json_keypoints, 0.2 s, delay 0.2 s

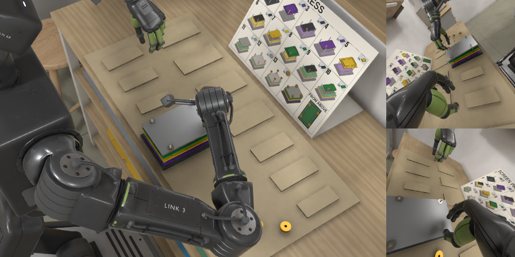R 448 -34 109, 0 1 -100, 60 80 0, 25, tips 16 29 123, 23 69 124, 6 69 124, -10 40 65, -21 39 58. L 438 268 129, 0 0 -100, -25 97 -1, 30, tips 15 -25 125, 24 -69 126, 6 -70 126, -10 -40 66, -21 -39 60. Base. Camera 3 -709 1191, 30 50 -81, 85 -52 0
{"right": {"points": [448.9, -35.1, 228.9, 435.0, -52.4, 108.8, 461.9, -16.2, 108.9], "thumb": [15.8, 28.9, 122.7], "index": [23.0, 69.0, 124.2], "middle": [6.0, 69.0, 123.9], "ring": [-9.9, 40.3, 64.8], "little": [-21.4, 39.2, 58.5]}, "left": {"points": [437.3, 268.1, 248.6, 431.3, 291.6, 128.4, 443.9, 243.4, 128.7], "thumb": [15.3, -24.7, 124.7], "index": [24.0, -69.5, 125.6], "middle": [6.1, -69.5, 125.5], "ring": [-9.7, -40.0, 66.0], "little": [-21.2, -39.3, 59.7]}, "base": [0.0, 0.0, 0.000]}

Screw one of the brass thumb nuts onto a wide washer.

{"right": {"points": [448.2, -72.4, 215.0, 421.0, -83.8, 95.2, 473.7, -60.6, 94.8], "thumb": [14.7, 20.5, 124.2], "index": [23.2, 72.9, 125.9], "middle": [6.5, 73.4, 125.3], "ring": [-9.6, 40.6, 65.6], "little": [-21.1, 39.1, 58.8]}, "left": {"points": [437.3, 267.8, 248.6, 431.5, 291.1, 128.5, 443.9, 243.5, 128.7], "thumb": [15.4, -25.3, 124.0], "index": [24.2, -69.2, 125.8], "middle": [6.0, -69.7, 125.6], "little": [-21.0, -39.3, 59.8]}, "base": [0.1, -0.1, 0.000]}
